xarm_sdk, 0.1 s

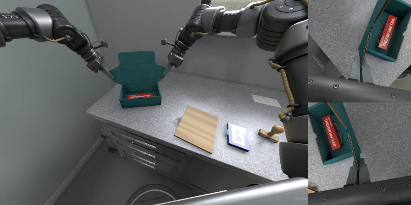R 660 -149 134, 7 45 -89, 99 -16 -1, 2. L 662 149 135, 7 -45 -89, -99 -16 1, 2. Base. Head -8 44. Camera 131 -12 424, 71 -10 -70, -14 -99 0
right.set_servo_cartesian([659.8, -148.7, 134.3, -179.5, -26.8, 80.5])
right.set_gripper_position(17)
left.set_servo_cartesian([661.8, 148.6, 134.7, 179.7, -26.7, -80.8])
left.set_gripper_position(16)
base.move(0.0, 0.0, 0.0)
head.move(-8.1, 44.1)

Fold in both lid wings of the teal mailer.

right.set_servo_cartesian([646.0, -143.6, 134.1, -179.9, -27.4, 65.3])
left.set_servo_cartesian([647.7, 143.9, 133.5, 180.7, -27.2, -65.8])
left.set_gripper_position(0)
